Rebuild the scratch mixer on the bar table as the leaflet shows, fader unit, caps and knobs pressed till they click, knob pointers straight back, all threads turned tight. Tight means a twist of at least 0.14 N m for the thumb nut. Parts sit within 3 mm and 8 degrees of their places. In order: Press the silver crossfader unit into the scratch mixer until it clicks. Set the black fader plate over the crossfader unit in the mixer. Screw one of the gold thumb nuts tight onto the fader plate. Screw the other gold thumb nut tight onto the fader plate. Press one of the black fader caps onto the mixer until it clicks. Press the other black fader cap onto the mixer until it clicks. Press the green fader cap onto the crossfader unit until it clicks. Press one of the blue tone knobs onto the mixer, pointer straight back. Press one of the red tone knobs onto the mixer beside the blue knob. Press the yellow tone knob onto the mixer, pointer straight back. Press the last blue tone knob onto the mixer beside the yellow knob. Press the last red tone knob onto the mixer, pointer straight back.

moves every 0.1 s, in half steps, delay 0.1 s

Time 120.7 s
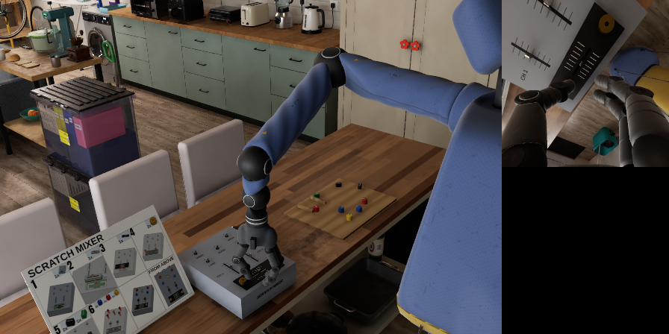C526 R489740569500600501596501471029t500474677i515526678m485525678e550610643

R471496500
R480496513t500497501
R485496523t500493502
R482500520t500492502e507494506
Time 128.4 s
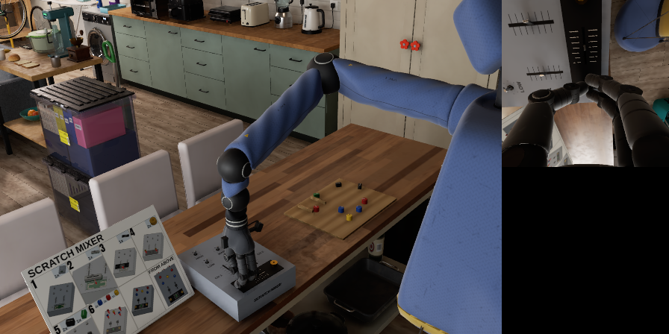C526 R477740567500600500554500416000t500494672i515509676m485512677e546613639

R501506496501508498500t500515492i500487494m500482492
R501506496499510498500
R501506496498510499500
hold
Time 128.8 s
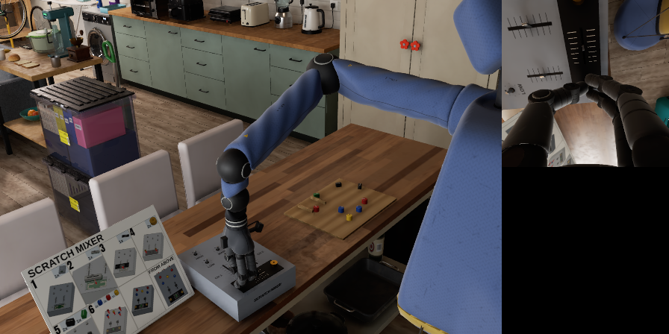C526 R477739567500600500551500414000t500494672i515508676m485513677e545613639

R501506496500504500500
hold
hold
hold
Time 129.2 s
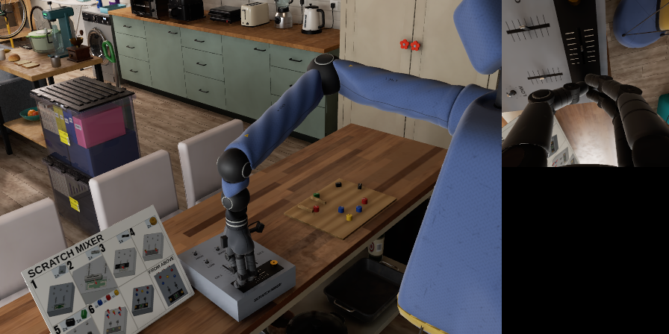C526 R477739568500600500548500412000t500494672i515508676m485513677e546614640

R501504496t500508496i500494496m500488494
R501502496t500493502i500506500m500501499
R501500496t500483504i500514502m500510500
Rt500480505i500516503m500511501
R501498496t500479505i500516503m500512502
Rt500492502i500506501m500505501
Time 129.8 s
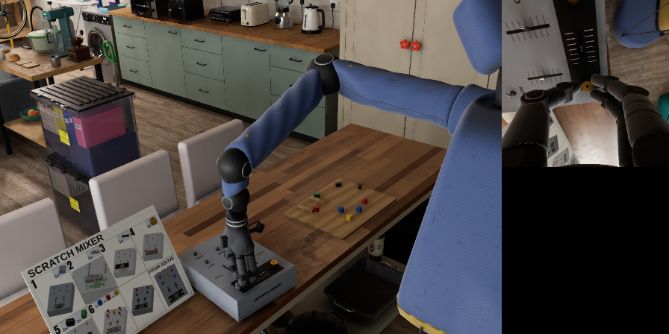C526 R477740568500600500548500412021t500478676i515521678m485521678e546614640

Rt500499500i500501500m500501500
hold
Rt500502500i500498500m500499500
hold
R499498498t500501500
R499496498
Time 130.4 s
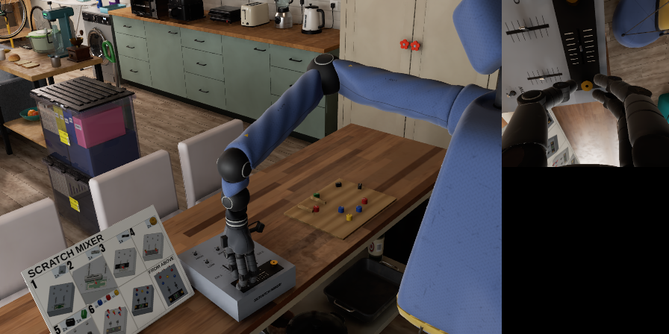C526 R477739567500600500548500412027t500474677i515524678m485524678e546614640

R501480496e502484501
R501462496e506458502
R501452498496500505500e519460514
R504450501492500512500e541476537
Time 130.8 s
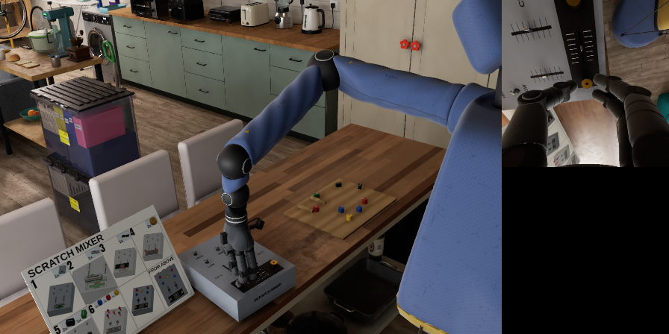C526 R477735568500600500547500412026t500475677i515523678m485524678e546609640

R512456514485504523500e577498571
R517464526479508529500
R528476540477514529500
R535488552479520527500
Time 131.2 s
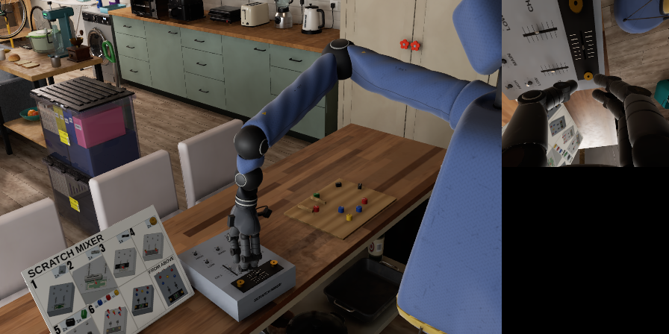C526 R479726570485598490545498411026t500475677i515523678m485524678e561607653

R535494556480522525500
R539498560481522523500e647556579
R542500563481522523500e651538568
R543500565483524522500e643510553
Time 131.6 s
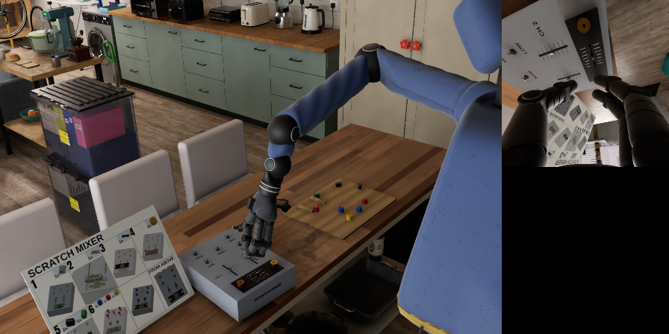C526 R487725584462590479529490405026t500475677i515523678m485524678e597617676

R545502568481524521500e640496542
R542498569480524523500e647514538
R543498571482524524500e657546532
R546502570482524524500e662562523
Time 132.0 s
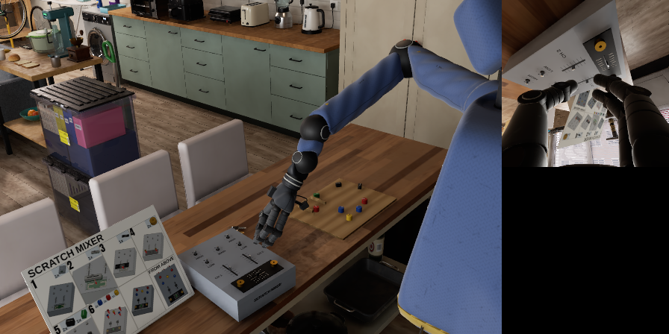C526 R495725598446581477515482403026t500475677i515523678m485524678e620617683

R549506573481524523500e666566512
R549498579482526526500e663558499
R552500584482528524500e656554488
R559500595482532518500e647536481
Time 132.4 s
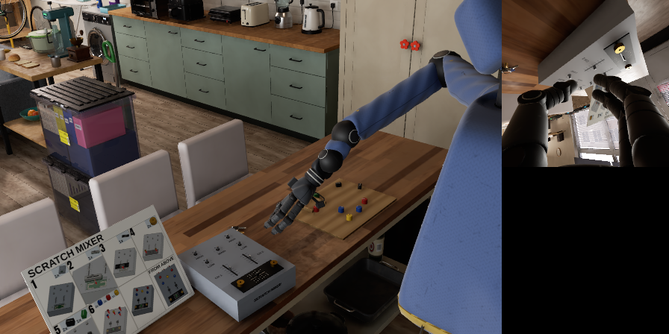C526 R505725615429568478501470405026t500475677i515523678m485524678e653629686

R566500607482536511500
R569500612482536505500
R569500612483536501500e609498472
R567500612483536501500e598494471
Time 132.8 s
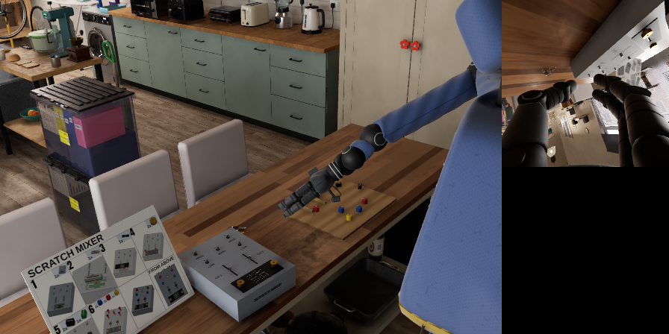C526 R518725638420559490479457412026t500475677i515523678m485524678e682634682

R567498612483536501500e589496468
R569498612483536501500e585496467
R569496612482536503500e574492468
R569498612482536503500e565492469
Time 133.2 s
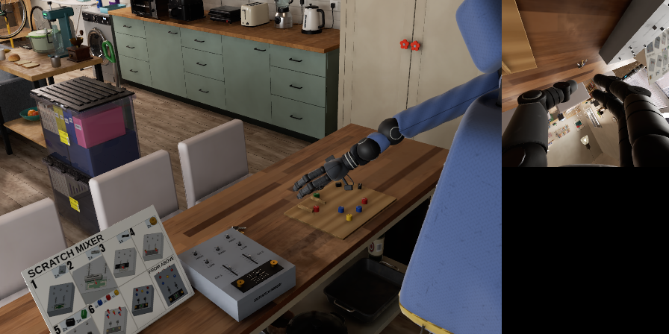C526 R535725667419558506455445430026t500475677i515523678m485524678e706632674

R567496612482536499500e558488473
R564496613479536487500
R564496613474536476500
R562502613472538467500
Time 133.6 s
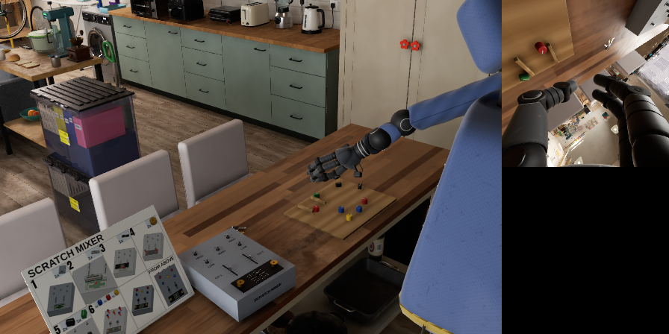C526 R549725693425564517436438454026t500475677i515523678m485524678e714629670

R562510614470538462500
R559522616468540459500e435476535
R560534614468540459500e412478543
R556544606471538458500e397482544
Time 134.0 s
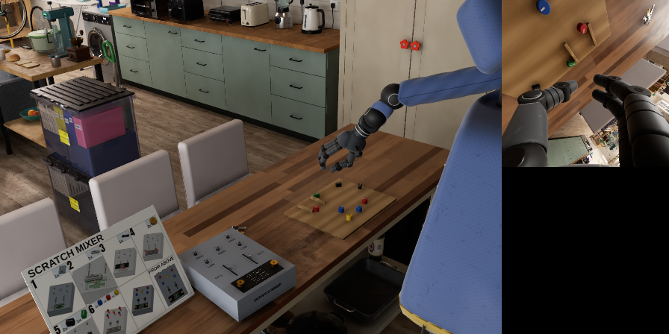C526 R562729716447583519415449485026t500475677i515523678m485524678e708626674

R549552594471536456500e375490548
R535554573474528455500e352494548
R519554547478520456500e341496542
R506548523484510462500
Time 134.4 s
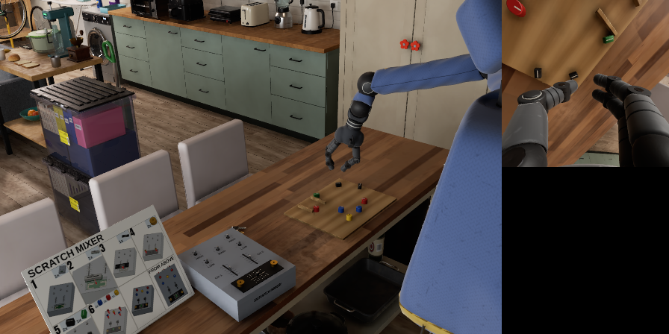C526 R574741738478597509404477516026t500475677i515523678m485524678e684623682

R498540506488504469500
R499528498
R499516496498500491500
R502506494
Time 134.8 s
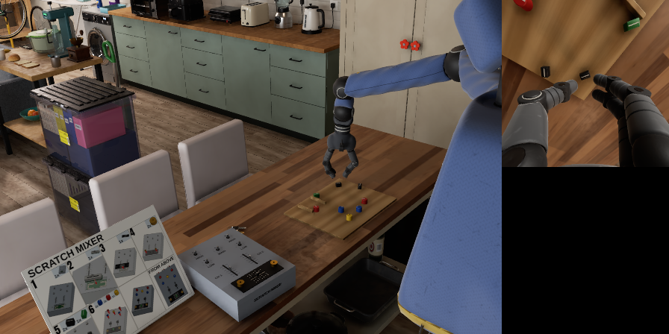C526 R575751741498600500403498523026t500475677i515523678m485524678e662624686

R498500493
hold
Re489496501
hold
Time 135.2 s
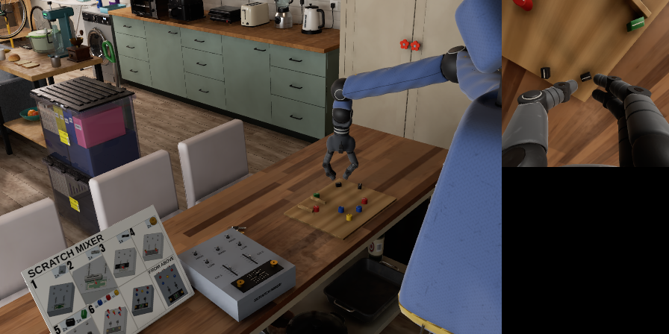C526 R575752741500600499403500522026t500475677i515523678m485524678e660624686

hold
hold
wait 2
R501494496
hold
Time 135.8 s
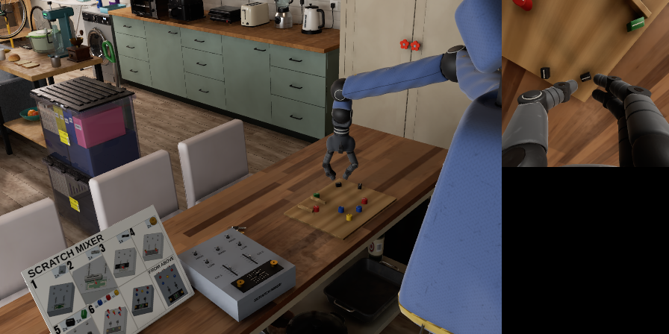C526 R575752741500600500403500522026t500475677i515523678m485524678e660624686

hold
hold
R499500498
R499506498
R499510496502498501500
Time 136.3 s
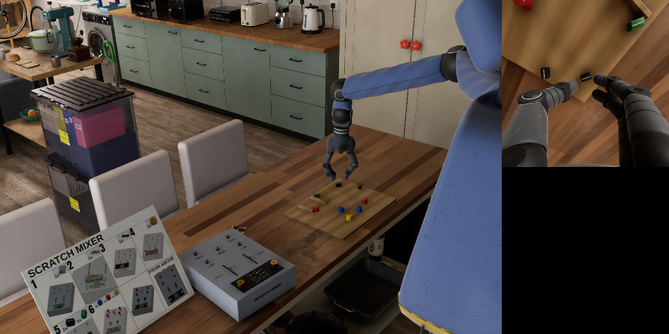C526 R575753741500600499403500522026t500475677i515523678m485524678e659624686

R499512496
R499514496
R499514498e482510503
R501514498e485510502
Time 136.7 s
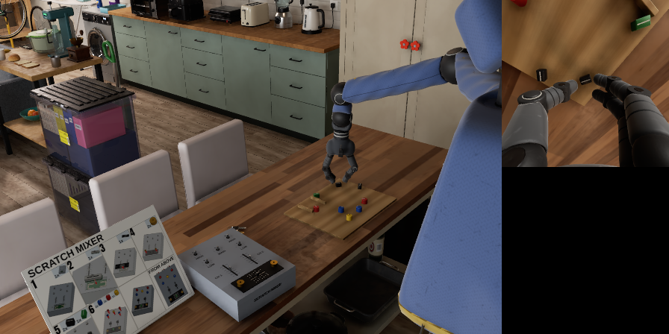C526 R575756741500600500402500521026t500475677i515523678m485524678e659626686

R501510498e487512502
R501508496e489510501
R499502496
R499498496
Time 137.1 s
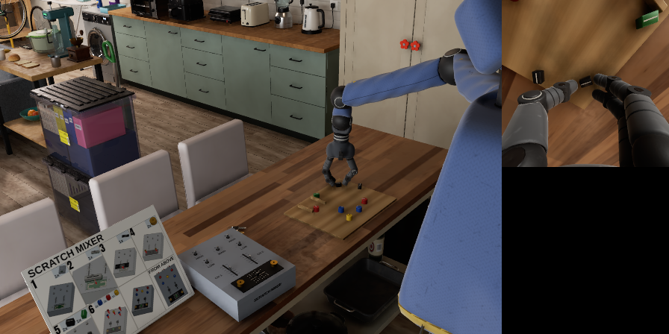C526 R575759741500600500402500521026t500475677i515523678m485524678e658626686

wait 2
Rt500506500i500494500m500495500
hold
Rt500506500i500494500m500495500
Rt500506500i500494500m500495500
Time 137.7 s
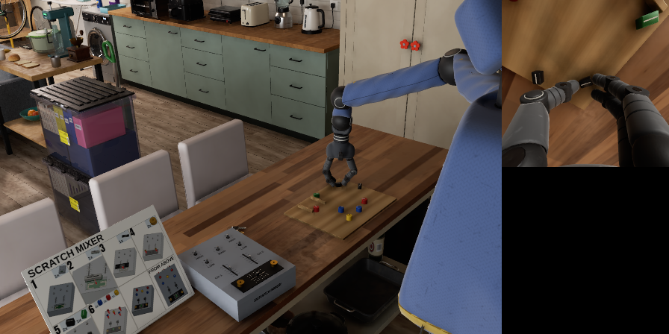C526 R575759741500600500402500521019t500479677i515520678m485521678e658626686

Rt500500499i500499500m500495500
Rt500500499i500499499m500495500
Rm500495500
Rm500495500
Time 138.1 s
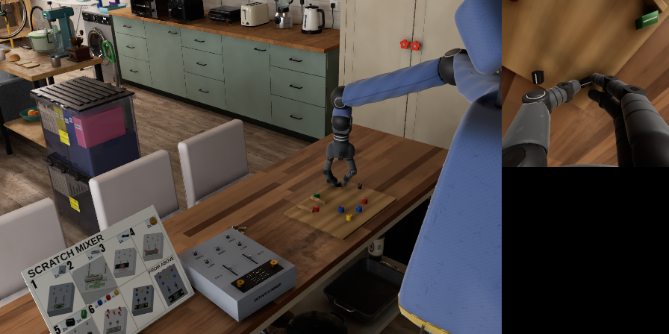C526 R575759741500600500402500521015t500479677i515519679m485514678e658626686

Rm500494500
Rm500494500
Rt500503499i500497499m500499499
Rt500506498i500494498m500498498
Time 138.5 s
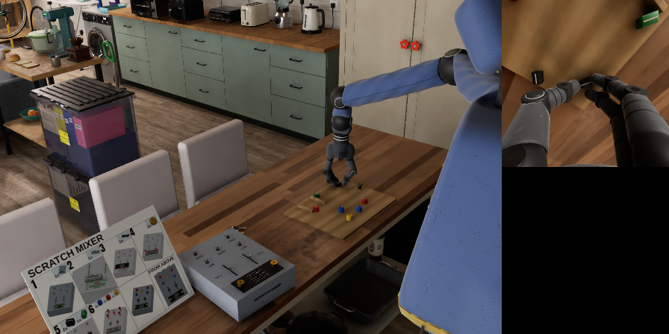C526 R575759741500600500402500521012t500479677i515519679m485508678e658626686

Rt500508497i500493497m500498497
hold
Ri500492497m500498499
hold
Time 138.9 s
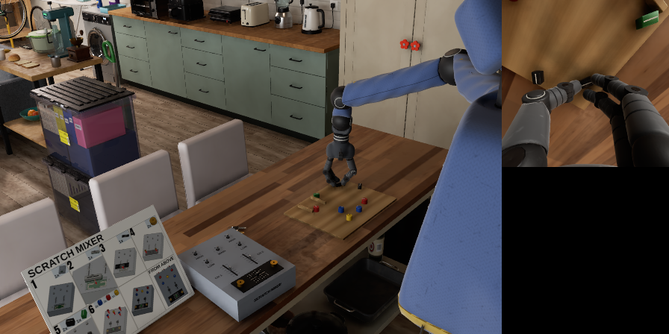C526 R575759741500600500402500521008t500482676i515519678m485506675e658626686

hold
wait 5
R501484498
R501464498
R501444496501500504500
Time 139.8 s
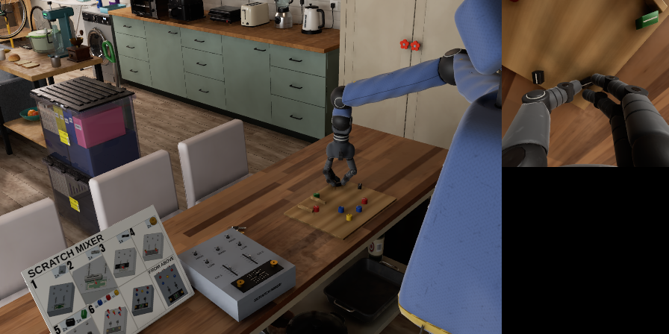C526 R575758741500600500402500521008t500482676i515519678m485505675e658626686

R502434494505500510500
R503426490511500520500
R499424483516498530500e615488480
R490424470518496539500e632494470
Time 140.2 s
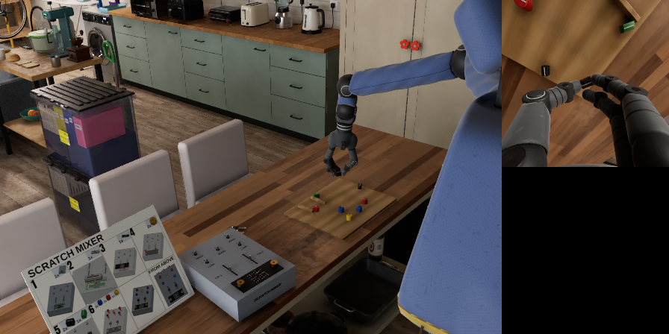C526 R575743740489599506403488521008t500482676i515519678m485505675e678621683

R474426446519494543500e628508463
R458434423520492546500e621518459
R443446404518490545500e604522460
R436462393515488546500e586522463
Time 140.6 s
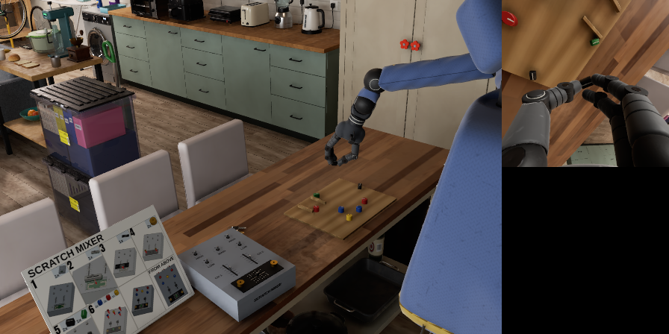C526 R569730730463591517409460514007t500482676i515519678m485505675e698622677

R431482388513486548500
R432494386511486547500
R432500386507484546500
R429500387503484538500
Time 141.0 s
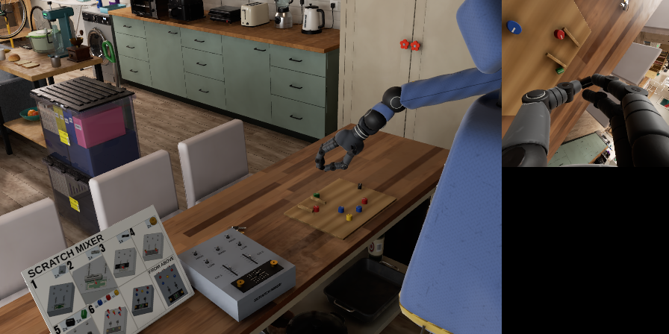C526 R554725707434572521426433501007t500482676i515519678m485505675e712627672

R427500388498484527500e478522510
R425500386495484515500e456514520
R425500386493482508500e444510525
R425500386491482502500e433510528
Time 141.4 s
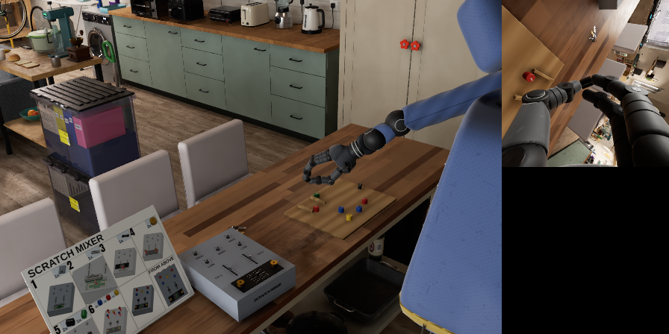C526 R536725680419558511441419494007t500482676i515519678m485505675e704632675

R427496388492484498500e427510528
R427498388492484491500e411500532
R426496390492484479500e387484537
R428494397493484469500e368478536
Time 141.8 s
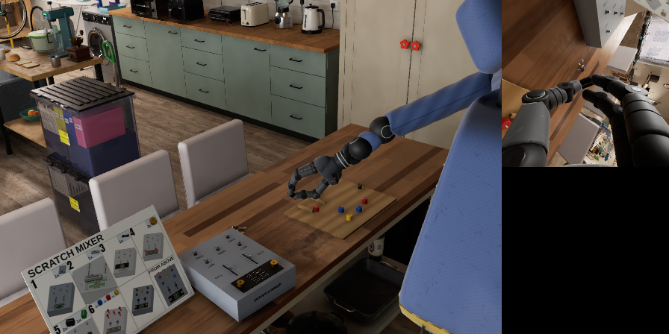C526 R521725655422562497438422491007t500482676i515519678m485505675e683631682

R436494408496486465500e362474530
R442494416498488464500e351464523
R446494421502490465500e344456514
R449492424504492466500
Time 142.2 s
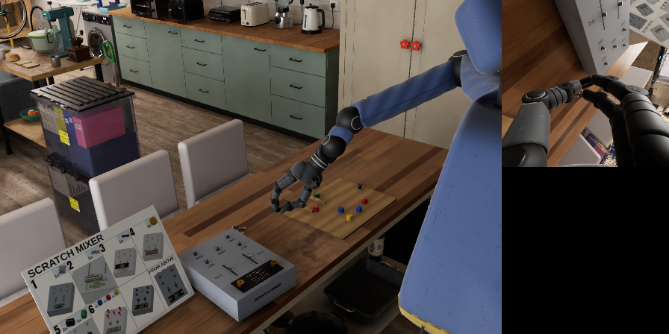C526 R509725638437577489424436487007t500482676i515519678m485505675e659627686

R451496425503492468500
R451498427503492468500e344454483
R453502428505492468500e342456472
R452506429507492469500e344464462
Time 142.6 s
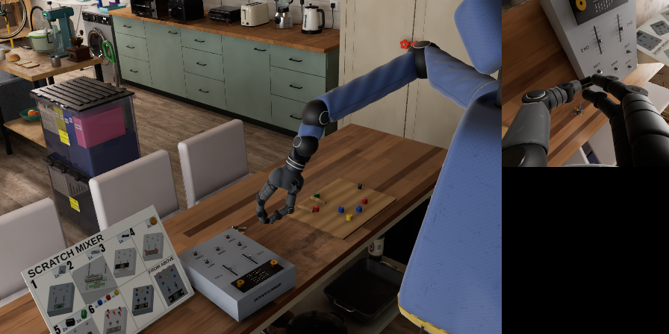C526 R499725622457589488413455480007t500482676i515519678m485505675e625617684

R453512432509494469500e347472452
R458512439512494468500e350470443
R463518443512494468500e352476431
R469524451512496468500
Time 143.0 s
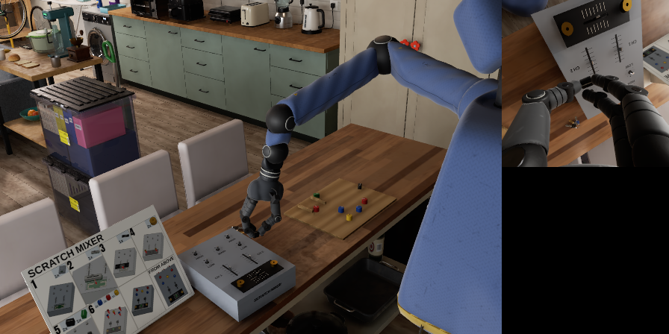C526 R488728607482598493406480473007t500482676i515519678m485505675e584609669

R477528466510496472500
R487524480508498479500
R495516490t500505499i500490497
R501508498503500497500
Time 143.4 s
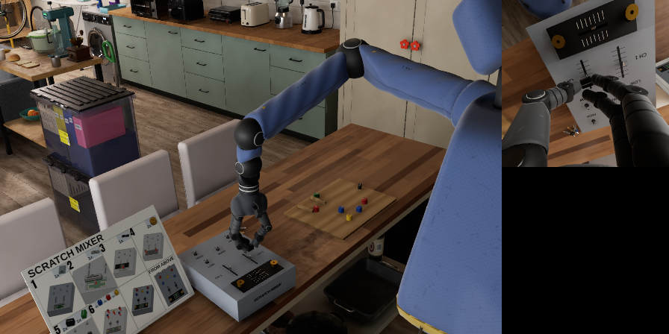C526 R485734601499600498405498470007t500482676i515519678m485505675e569608659

R502502499
hold
hold
hold
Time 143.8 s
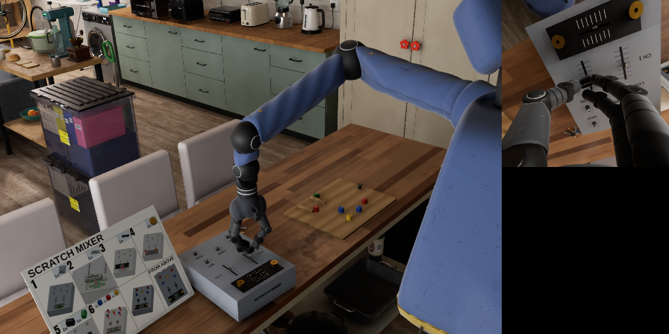C526 R485735601500600500405500470008t500481676i515518678m485505675e567609658

hold
R501500498
hold
hold
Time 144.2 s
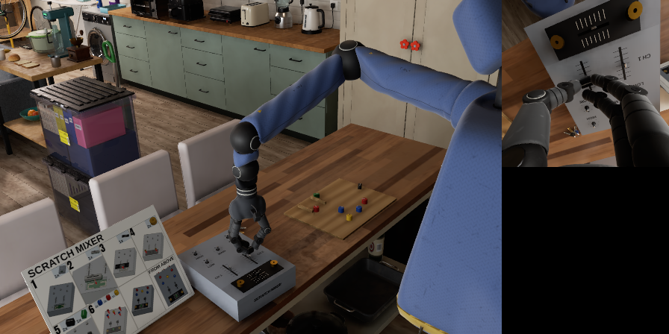C526 R484735601500600500405500470008t500481676i515518678m485505675e566609658

hold
R499498496
R499502496499506502500
R499504496499510502500
